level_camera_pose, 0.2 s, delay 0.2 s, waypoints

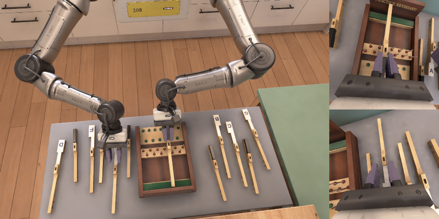R -156 821 233, 3 68 -73, -100 0 -4, 23. L 36 786 305, 7 68 -73, -99 -1 -10, 12. Camera 871, 3 88 47, 100 -3 0
R461705308503568427400500496023 L509696326507568427401499490012

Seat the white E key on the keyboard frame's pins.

R461708308503568427400501496023 L509699326508568427401500489000
